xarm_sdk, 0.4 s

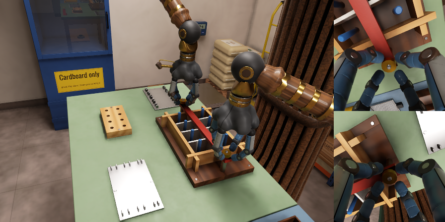R 421 -101 959, 0 0 -100, -95 -32 0, 39, tips 0 -29 179, 29 0 179, 0 29 179, -29 0 178. L 420 244 960, 0 -1 -100, -93 -36 0, 37, tips 0 28 179, 28 0 179, 0 -28 179, -28 0 179. Base. Camera 829 722 1475, -32 -78 -53, -94 35 5
right.set_servo_cartesian([420.5, -100.8, 958.9, 179.9, -0.2, -71.5])
right.set_gripper_position(168)
right.move_thumb(0.0, -29.2, 178.6)
right.move_index(29.1, 0.3, 179.0)
right.move_middle(0.1, 28.9, 179.1)
right.move_ring(-28.9, 0.2, 178.5)
left.set_servo_cartesian([419.7, 244.0, 959.8, 179.8, -0.4, -68.8])
left.set_gripper_position(160)
left.move_thumb(0.0, 28.2, 178.7)
left.move_index(27.8, 0.1, 179.2)
left.move_middle(-0.2, -28.2, 179.2)
left.move_ring(-28.1, 0.0, 179.1)
base.move(0.0, 0.0, 0.0)

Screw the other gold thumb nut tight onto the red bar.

right.set_servo_cartesian([420.8, -100.8, 957.9, 179.9, -0.2, -27.7])
right.set_gripper_position(142)
right.move_thumb(0.0, -24.3, 178.6)
right.move_index(23.1, 0.3, 179.0)
right.move_middle(0.1, 24.4, 179.1)
right.move_ring(-23.9, 0.2, 178.5)
left.set_servo_cartesian([420.2, 244.6, 956.5, 180.2, -0.1, -67.5])
left.set_gripper_position(87)
left.move_thumb(0.0, 17.4, 175.9)
left.move_index(15.3, -0.4, 174.9)
left.move_middle(-0.2, -14.3, 174.9)
left.move_ring(-14.0, 0.0, 175.3)
